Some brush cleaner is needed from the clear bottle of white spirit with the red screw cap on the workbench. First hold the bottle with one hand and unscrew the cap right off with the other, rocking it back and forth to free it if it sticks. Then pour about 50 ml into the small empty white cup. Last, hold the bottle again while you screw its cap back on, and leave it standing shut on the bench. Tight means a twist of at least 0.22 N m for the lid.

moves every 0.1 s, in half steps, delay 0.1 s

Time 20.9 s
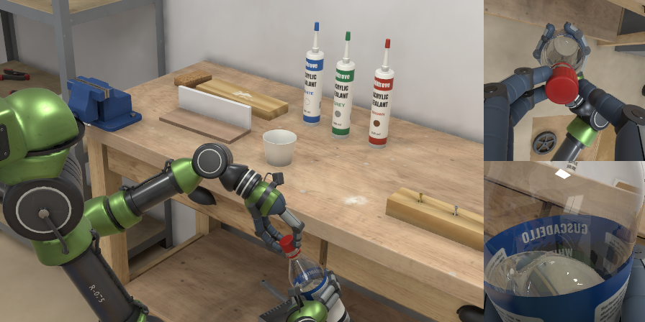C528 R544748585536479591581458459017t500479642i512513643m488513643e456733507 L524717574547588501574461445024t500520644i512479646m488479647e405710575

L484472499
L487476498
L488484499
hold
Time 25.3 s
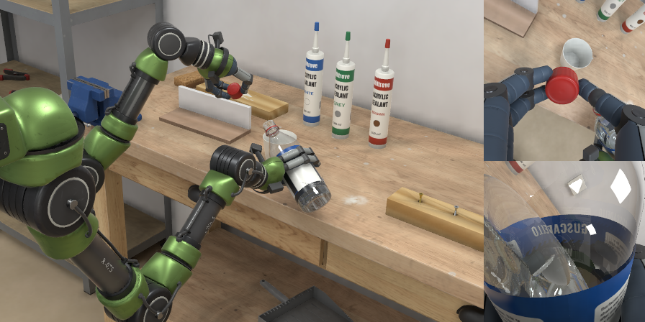C528 R540699632588501547520408466017t500479642i512513643m488513643e451726539 L494666657536575556593478470024t500520644i512480646m488480646e408694605

R528506601481520489500
R524512589484514492500
R519516571487510494500
R513514548492506497500
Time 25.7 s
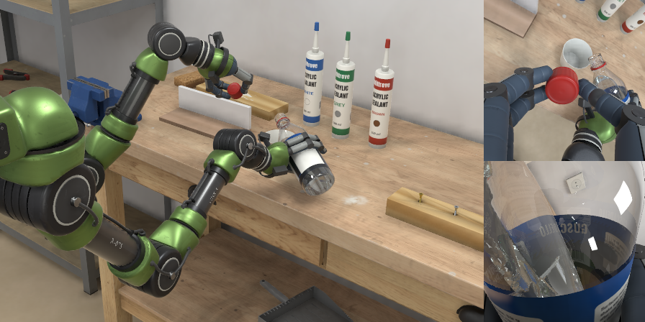C528 R545701647592500539511404473017t500479642i512513643m488513643e454718550 L494666658536575555593478470024t500520644i512480646m488480646e408694605

R507510532494504498500
R505506518
R503504509497502501500
hold
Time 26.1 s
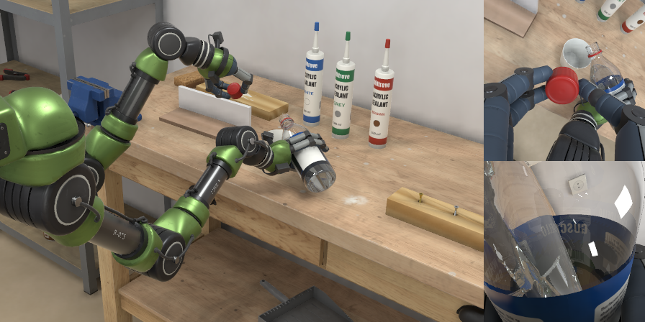C528 R547703653593499536509403475016t500479642i512513643m488513643e455712556 L494666657536575556593478470024t500520644i512480646m488480646e408694605

hold
hold
hold
hold
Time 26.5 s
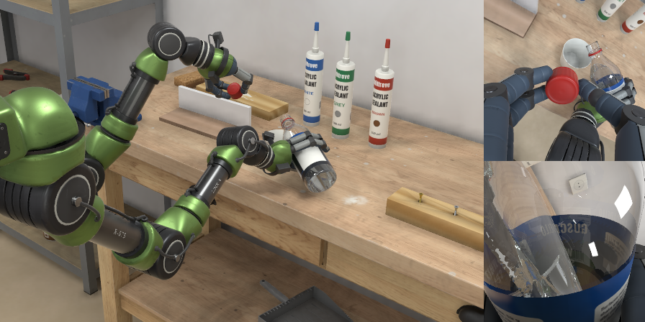C528 R547703653593499536509404475016t500479642i512513643m488513643e455712557 L494666657536575555593478470024t500520644i512480646m488480646e408694605

hold
hold
hold
R495498494494500501500
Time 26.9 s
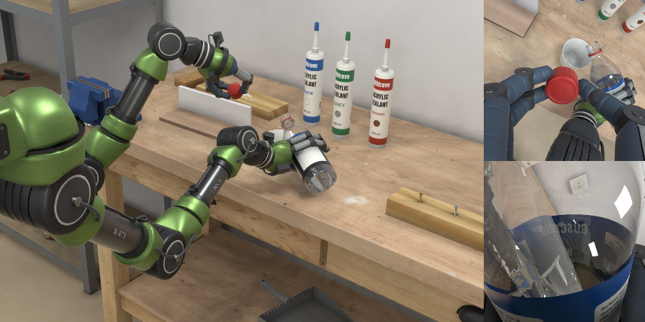C528 R547703653593499536509404475016t500479642i512513643m488513643e455712557 L494666657536575555593478470024t500520644i512480646m488480646e408694605

R492502490489500498500
R489502488486500495500
R489500488485500494500 Lt500466482i500534482
R491492492485500494500
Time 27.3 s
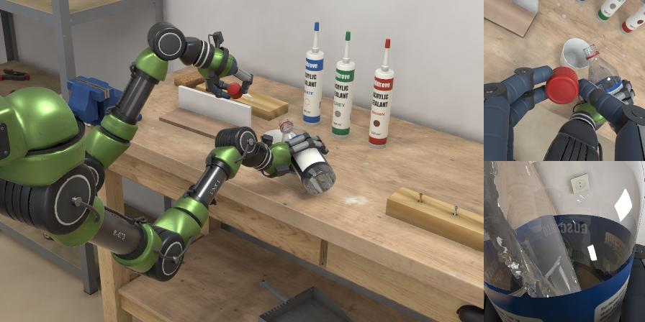C528 R546704652593500536507402482016t500479642i512513643m488513643e455713556 L494666657536575555593478470024t500520644i512480646m488480646e408694605

R495486497486500495500
R497482498488500497500t500522492i500488496m500488496
R498484499489500498500
R497488498
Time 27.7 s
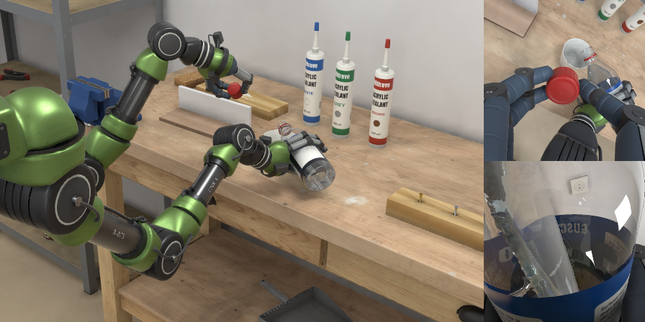C528 R546703651593500536504401489016t500479642i512512642m488512642e455712557 L494666657536575555593478470024t500521644i512480646m488480646e408694605

R497490498496500499500
hold
R498492499496500499500
R498492499
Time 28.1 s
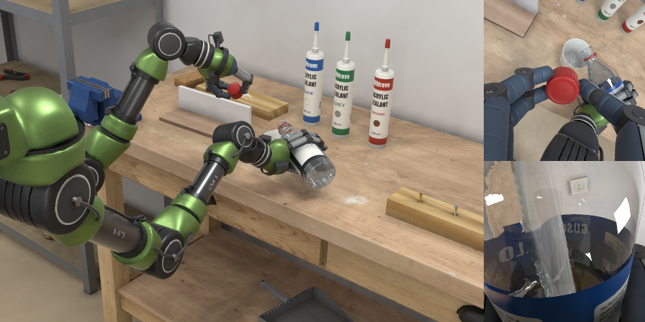C528 R546702651593500536503401491016t500479642i512512642m488512642e455712557 L494666657536575555593478470024t500521644i512480646m488480646e408694605

hold
R497494498497500501500
R497492498
R497492498496500499500
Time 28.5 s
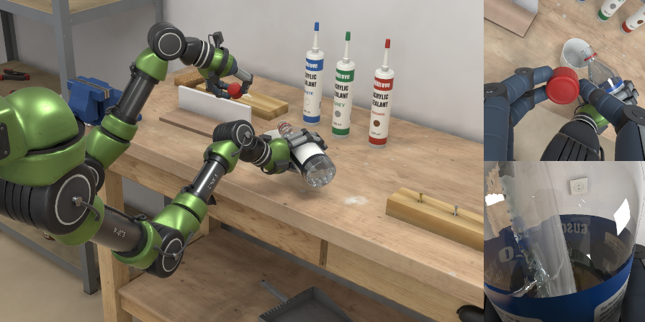C528 R546701651593500536503400492016t500479642i512512642m488512642e455711557 L494666657536575555593478470024t500521644i512480646m488480646e408694605

R497492501
R497492501
R497492501497500501500
hold
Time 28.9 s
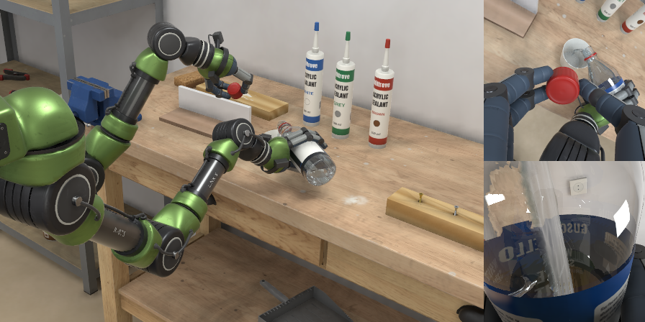C528 R546701651593500536502400494016t500479642i512512642m488512642e455711558 L494666657536575555593478470024t500521644i512480646m488480646e408694605

R497492498496500499500
hold
hold
hold
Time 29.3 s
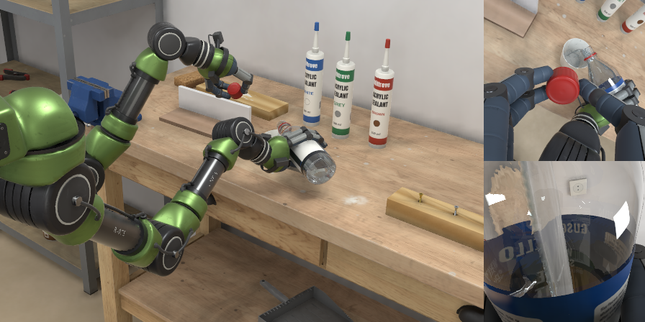C528 R546700651593500536502400496016t500479642i512512642m488512642e455711558 L494666657536575555593478470024t500521644i512480646m488480646e408694605

hold
hold
hold
hold
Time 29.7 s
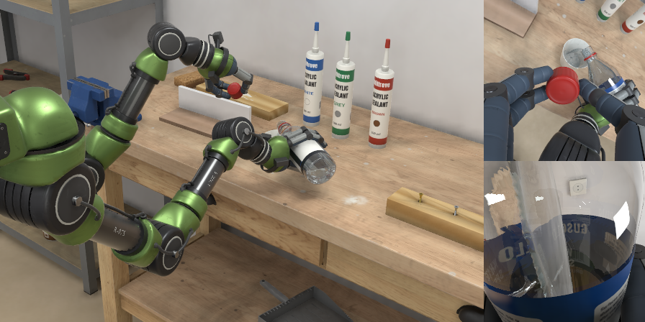C528 R546700651593500536502400496016t500479642i512512642m488512642e455711558 L494666657536575555593478470024t500521644i512480646m488480646e408694605

hold
hold
hold
hold
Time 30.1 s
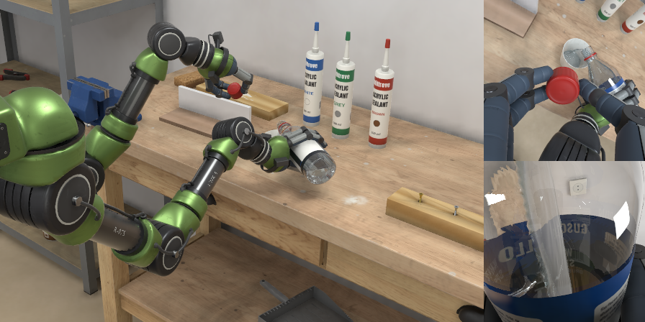C528 R546700651593500536502400496016t500479642i512512642m488512642e455711558 L494666657536575555593478470024t500521644i512480646m488480646e408694605

hold
hold
hold
hold
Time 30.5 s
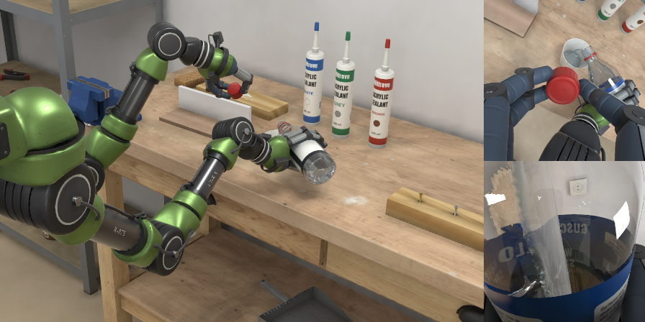C528 R546700651593500536502400496016t500479642i512512642m488512642e455711558 L494666657536575555593478470024t500521644i512480646m488480646e408694605

hold
hold
hold
hold
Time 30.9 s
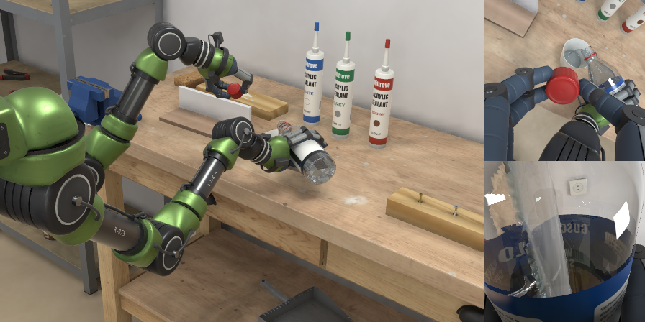C528 R546700651593500536502400496016t500479642i512512642m488512642e455711558 L494666657536575555593478470024t500521644i512480646m488480646e408694605

hold
hold
R498496499502500501500
R498500499503500502500
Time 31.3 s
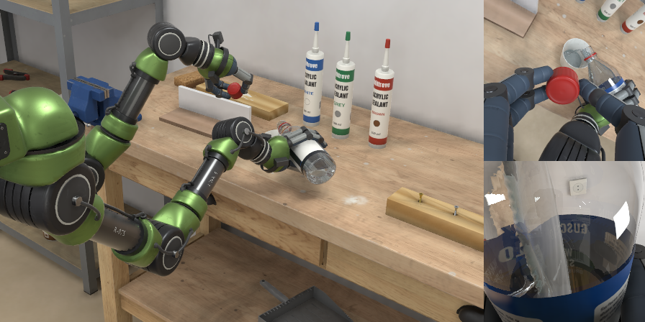C528 R546700651593500536502400495016t500479642i512512642m488512642e455711558 L494666657536575555593478470024t500521644i512480646m488480646e408694605

R498506499508500503500
R497516498513500506500
R496522499520500509500
R496516499524500511500
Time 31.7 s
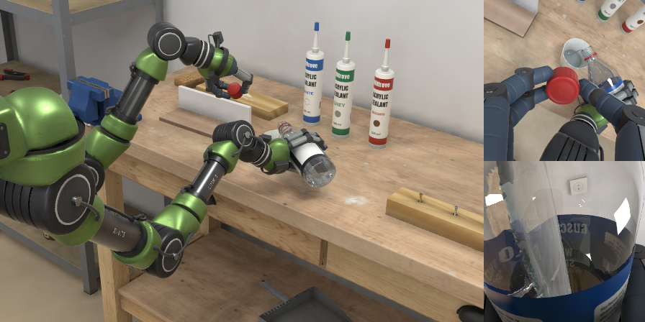C528 R546703651593500536505401488016t500479642i512512642m488512642e454712557 L494666657536575555593478470024t500521644i512480646m488480646e408694605

R497502501522500510500
R497492501517500507500
R497490501511500505500
hold
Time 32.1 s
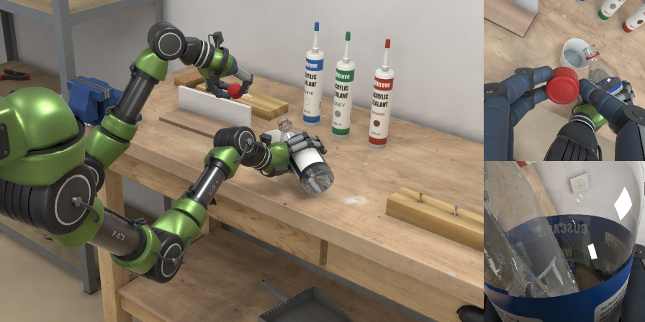C528 R545704652594500535509403476016t500479642i512512642m488512642e454713555 L494666657536575555593478470024t500521644i512480646m488480646e408694605

hold
hold
hold
hold
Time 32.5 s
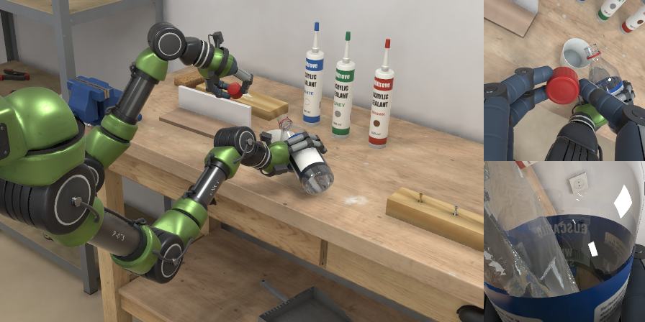C528 R546703652593500536509404475016t500479642i512512642m488512642e455713555 L494666657536575555593478470024t500521644i512480646m488480646e408694605

R495492487499498502500
R489486473501496503500
R481478443507492505500
R473472416510488507500
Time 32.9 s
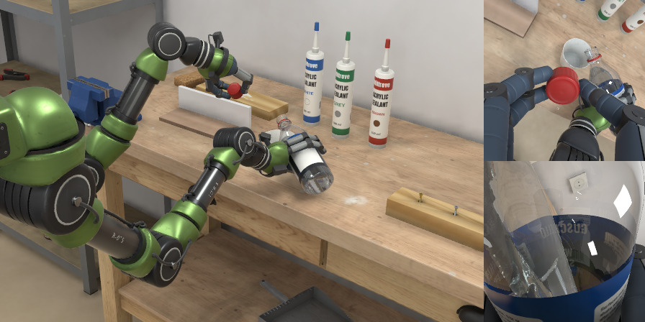C528 R544702648593501538511404474016t500479642i512512642m488512642e454716552 L494666658536575555593478470024t500521644i512480646m488480646e408694605

R465476391515482510500
R463482380520476514500
R466496380523474516500
R470506388525472517500
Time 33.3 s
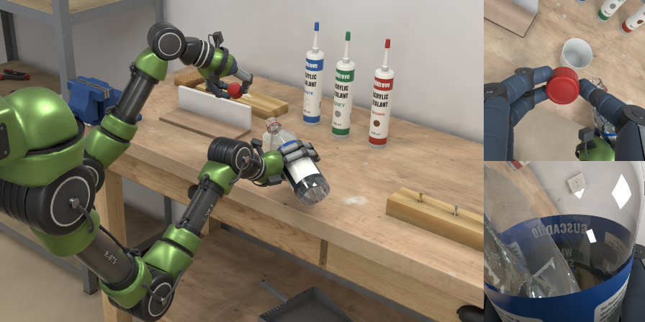C528 R538699629587502549522409465016t500479642i512512642m488512642e450728536 L494666657536575555593478470024t500521644i512480646m488480646e408694605

R477518399525472517500
R483526411525470517500
R490534423525470517500 L498500496
R496542432525470517500 L500502490
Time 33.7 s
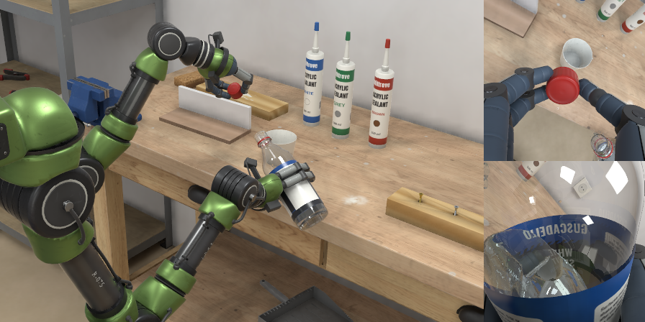C528 R534703614578502562536417458016t500479642i512512642m488512642e446733523 L494666657536575555593478470024t500521644i512480646m488480646e408694605

R503546439526470515500 L503508478498502499500
R507552444526470515500 L506512466
R511556449525470517500 L512520450496504499500
R513560453525472517500 L518528435493508500500
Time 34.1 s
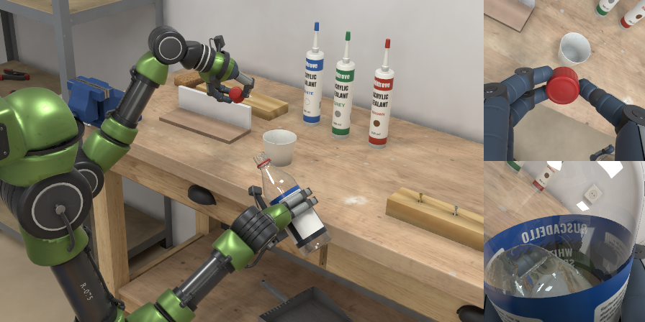C528 R535713603564497577553430453016t500479642i512512642m488512642e441737510 L496669652537575554592477469024t500521644i512480646m488480646e408696603

R515564457525472517500 L525534418490512500500
R518570459525470517500 L529540401486514500500
R521574459525470517500 L533544384483518500500
R524578458525472517500 L537546375480522501500
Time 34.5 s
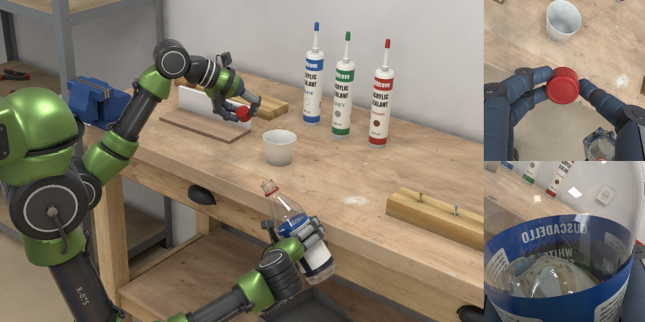C528 R538724597552491585567442453015t500479642i512512642m488512642e442737507 L500675638540579547590475464024t500521644i512480646m488480646e409699598

R524578458521474515500 L539548369477524501500
R523574460519478511500 L539550364477524501500
R519564465514482507500 L539554364476524500500
R515556471510488507500 L538560366477524501500
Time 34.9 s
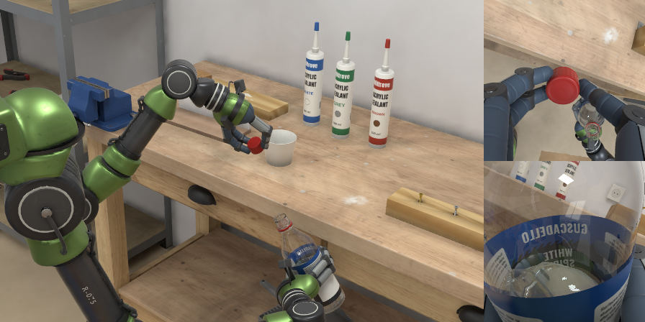C528 R542740589538481590578455457015t500479642i512512642m488512642e451735507 L508685611545585528584470455024t500521644i512480646m488480646e409703587

R510542478 L539568372478522500500
R508532481501496503500 L538574376480522501500
R503522488 L538584381481520499500
R503514492 L538588388483518500500
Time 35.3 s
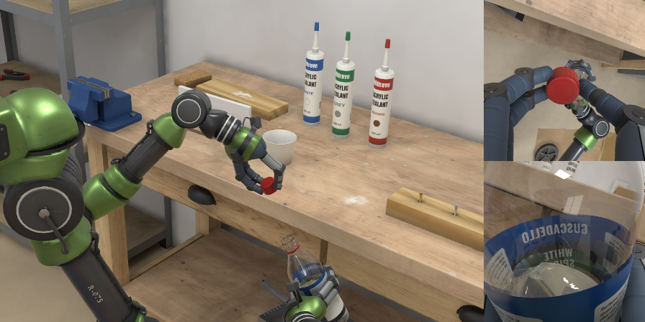C528 R544747585536480591581458459015t500479642i512512642m488512642e456733507 L515698589547588511578465448024t500521644i512480646m488480646e407707580

L531584408486514500500
L525570432490510500500
L514546461494506498500
L508526481
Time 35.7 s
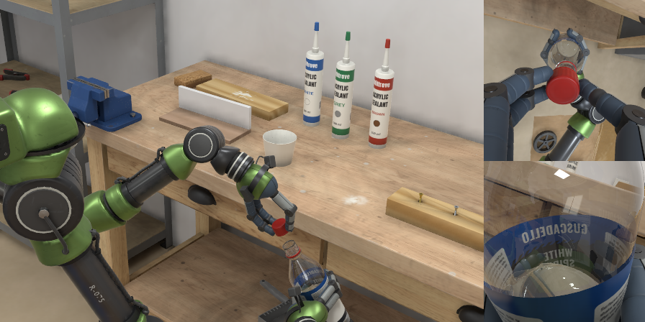C528 R544748585536480591581458459015t500479642i512512642m488512642e456733507 L521711575546589502575462445024t500521644i512480646m488480646e405709575

L503510495
hold
L498498499
hold
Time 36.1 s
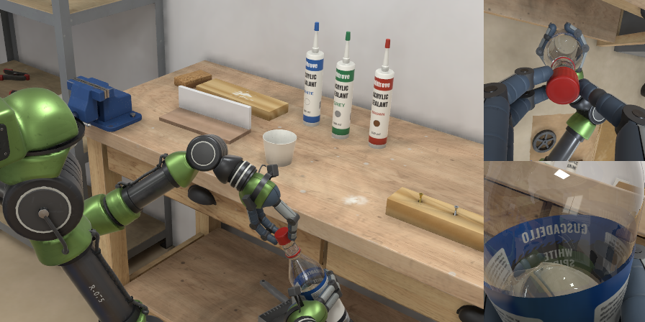C528 R544748585536480591581458459015t500479642i512512642m488512642e456733507 L521713574547588501574461445024t500521644i512480646m488480646e405710575

hold
L500504500
L502510501
L506516502
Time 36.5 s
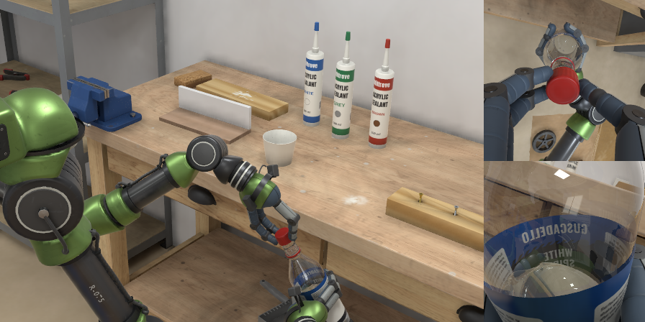C528 R544748585536480591581458459015t500479642i512512642m488512642e456733507 L522714574547588501574461445024t500521644i512480646m488480646e405710575

L507518500
R498496499501500498500 L507518500
L507516500
L506512499
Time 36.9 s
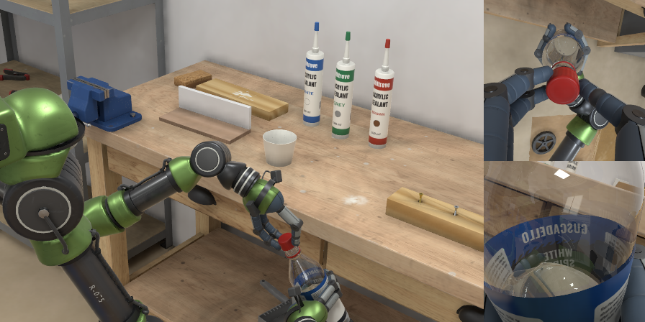C528 R544748585536479591581458459015t500479642i512512642m488512642e457733507 L524717574547588501574461445024t500521644i512480646m488480646e405710575

L503508499
L501506498
L500504500501502498500
L498502499506510499500
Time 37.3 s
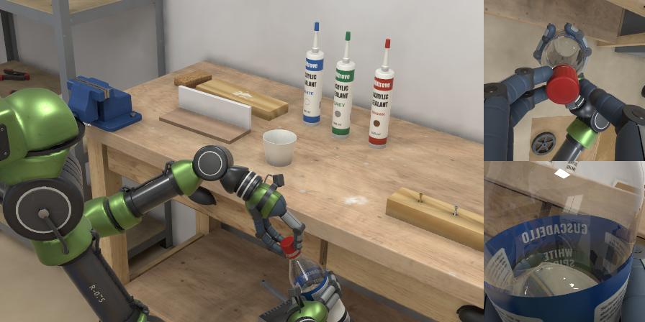C528 R544748585536479591581458459015t500479642i512512642m488512642e457733507 L525719574547588501574461445024t500521645i512480646m488480646e405710575

L497498501514524500500
L497498501523544501500
L496498499533564501500
L496498499544584503500
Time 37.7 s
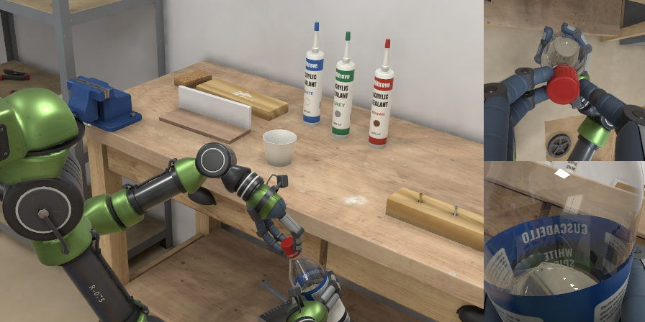C528 R545748585536479591581458459015t500479642i512512642m488512642e457733507 L525719574547588502560470426024t500521645i512480646m488480646e408707577

L497498498551598503500
L496498499555606504500
L496498499558610503500
L496498499558610503500
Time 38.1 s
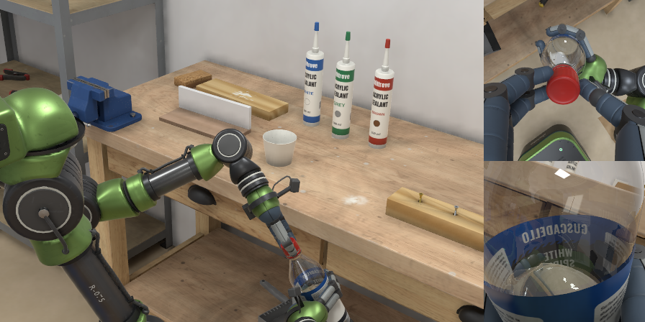C528 R545748585536479591581458459015t500479642i512512642m488512642e457733507 L524720574547588502504500400024t500521645i512480646m488480646e415696579

L496498499558610503500
L496498499558610503500
L494498501558610503500
L494498501558610503500
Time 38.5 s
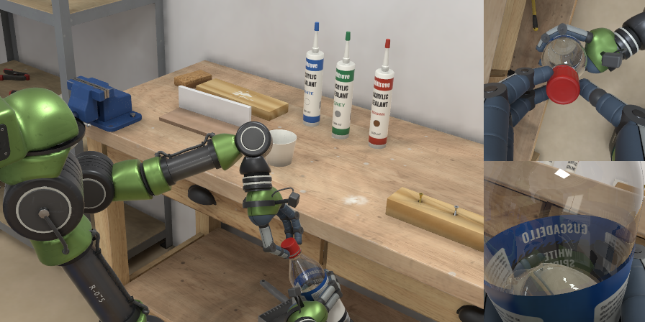C528 R545748585536479591581458459015t500479642i512512642m488512642e457733507 L524720575548588502443532425024t500521645i512480646m488480646e423682577

L494498501558608503500
L496498499558608503500
L496498499560608504500
L494496501561610503500
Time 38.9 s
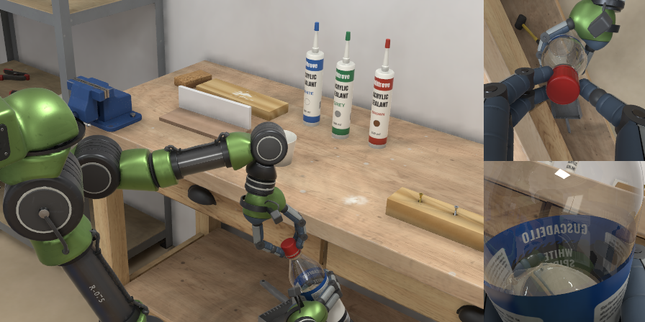C528 R544748585536479591581458459015t500479642i512512642m488512642e456733507 L524720575547588501412547490024t500521645i512480646m488480646e427673572

L494498501561610503500
L496498502559610502500
L496498502560608504500
L497496501561608503500
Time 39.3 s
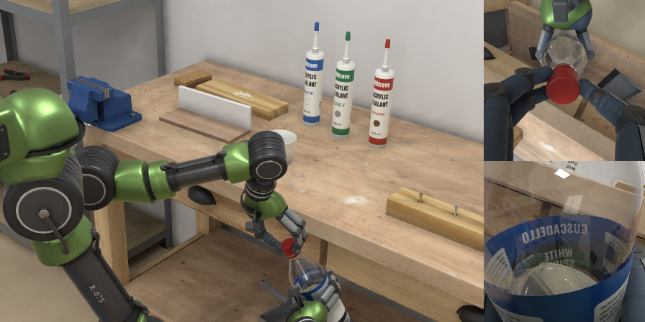C528 R544748585536479591581458459015t500479642i512512642m488512642e456733507 L524720575547588501430537561024t500521645i512480646m488480646e425679566

L497496501561608503500
L497498501559610502500
L496498502559610502500
L496498502559610502500
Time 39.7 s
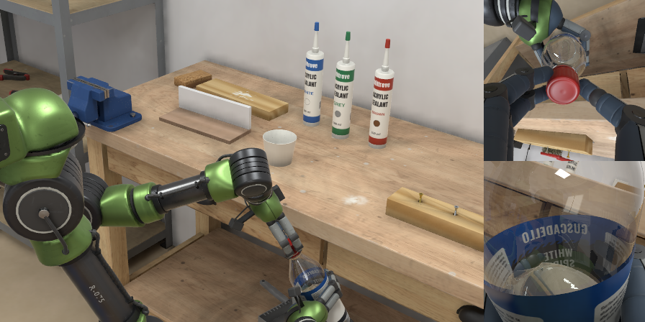C528 R544748585536479591581458459015t500479642i512512642m488512642e456733507 L525720575547588501486507599024t500521645i512480646m488480646e418693563

L497496501559606502500
L497496501552594502500
L497496501543578500500
L497496501533560501500
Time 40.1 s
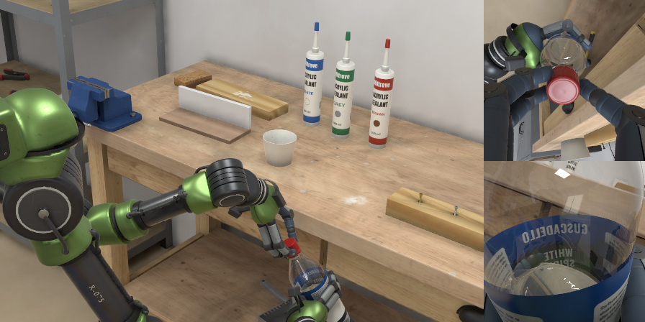C528 R545748585536479591580458458015t500479642i512512642m488512642e456733507 L525720575547588501542476588024t500521645i512480646m488481646e410705564

L497496501526548501500
L497496501520536499500
L497496501514528500500
L496496499510518500500
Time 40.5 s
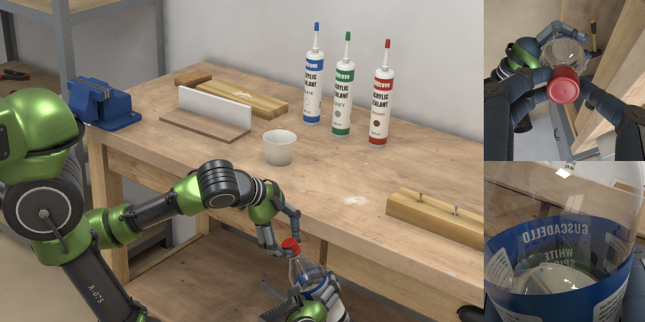C528 R545748585537479590580458457015t500480642i512512642m488512642e456733506 L525720575547588502561466572024t500521645i512480646m488481646e407708565

hold
hold
hold
Lt500472488i500526488m500525488
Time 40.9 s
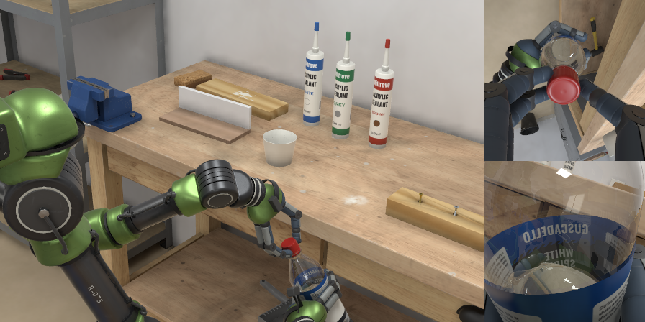C528 R545748585538479590580458457015t500480642i512512642m488512642e455733506 L525720575547588502563465569024t500521645i512480646m488481645e407708565

Lt500490497i500509497m500509497
Lt500501500i500499500m500499500
Lt500502500i500498500m500498500
Lt500503500i500498500m500497500
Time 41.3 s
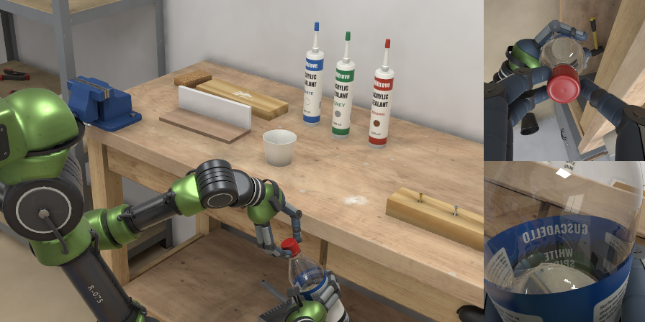C528 R544748585537479591580458458015t500480642i512512642m488512642e456733506 L525720575547588502563465569029t500524645i512477646m488479646e407708565

L497498501t500503500i500498500m500496500
Lt500510500i500490500m500488500
Li500490500m500487500
Li500493500
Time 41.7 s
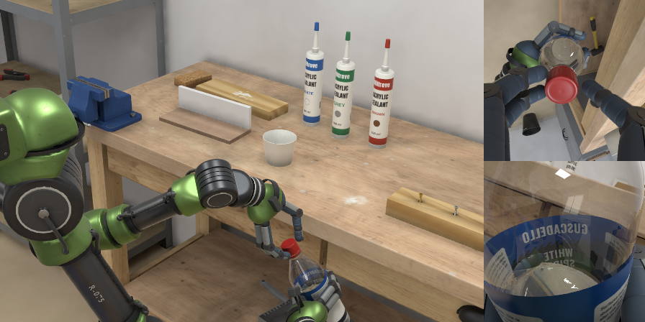C528 R544748585536479591581458459015t500480642i512512642m488512642e456733507 L525720575547588502564464568045t500532646i512470647m488470646e407708565

Lm500497500
hold
L494494498
L489484498
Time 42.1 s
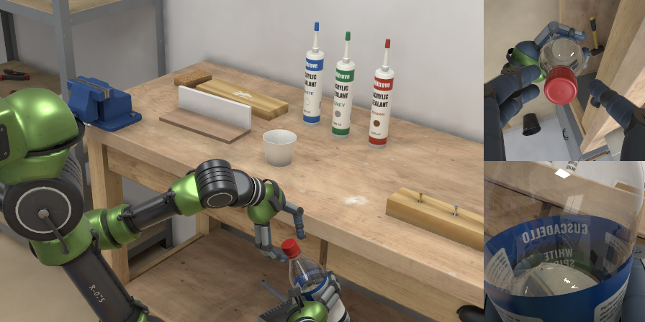C528 R544748585535479591581458459015t500480642i512512642m488512642e457733507 L525720575547588502564464568051t500534645i512467647m488466646e407709565

L477462499
L463442501
R497494501 L438432516500496500500
R497486501497502501500 L416438535500492500500
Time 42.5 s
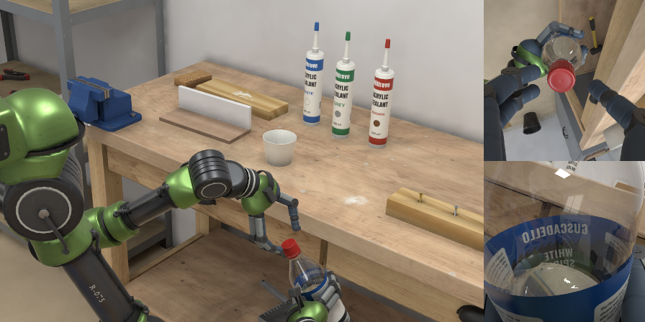C528 R544748585535479591581458459015t500480642i512512642m488512642e457733507 L520711576547588502564464568051t500534645i512467647m488466646e406710565

R495456504499506502500 L402458554500488500500
R491420506501510506500 L403480564500486500500
R488386507502514508500 L414494562499488502500
R487370505502518511500 L427498554499490502500
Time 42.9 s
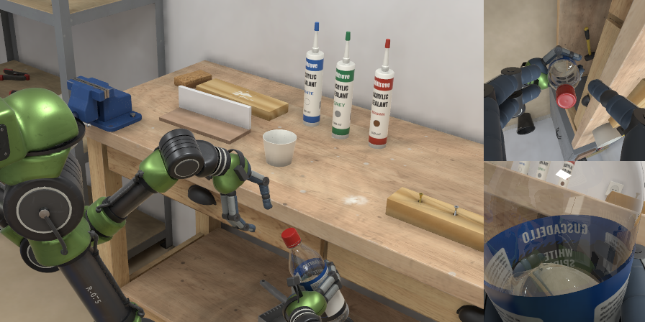C528 R544737585541480589580460455015t500480642i512512642m488512642e452735506 L504706586547588505559464573051t500534645i512467647m488466646e399716569

R487364508504520512500 L439498543500490500500
R489362512507524514500 L447500539500490500500
R494364520509528516500 L451498537500492500500
R500366529508530517500 L451498537502492501500
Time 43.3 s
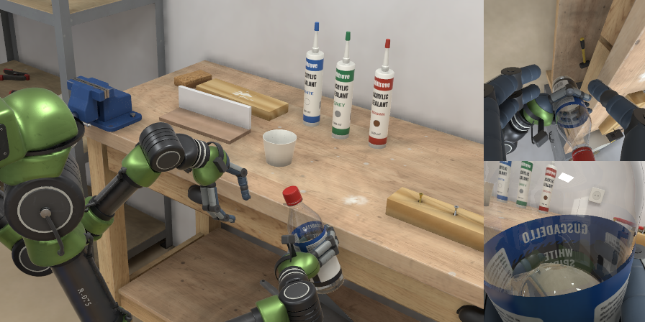C528 R543714587555481582576469442015t500480642i512512642m488512642e445736506 L494706594547588508555464576051t500534645i512467647m488466646e394720572

R510376543506532519500 L452498535502492501500
R519384557506534519500 L454500532
R531398572508534520500 L459498528500494500500
R540410583508534520500 L466498525
